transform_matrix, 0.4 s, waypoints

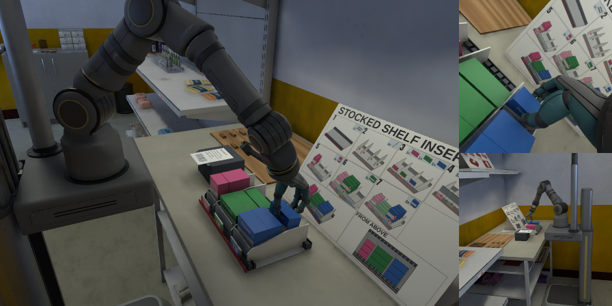R 427 -288 85, -17 0 -99, 99 2 -17, 30, tips 14 17 105, 18 59 106, 3 60 105. Base. Camera 67 -730 495, 39 81 -44, 90 -42 3
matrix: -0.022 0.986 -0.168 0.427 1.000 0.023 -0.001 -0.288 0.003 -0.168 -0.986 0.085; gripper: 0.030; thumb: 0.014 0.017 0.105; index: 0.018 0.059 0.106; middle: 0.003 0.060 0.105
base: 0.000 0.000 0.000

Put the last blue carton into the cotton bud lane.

matrix: -0.022 0.986 -0.167 0.427 1.000 0.022 -0.002 -0.289 0.002 -0.167 -0.986 0.080; gripper: 0.031; thumb: 0.013 0.016 0.105; index: 0.018 0.061 0.106; middle: 0.003 0.061 0.105
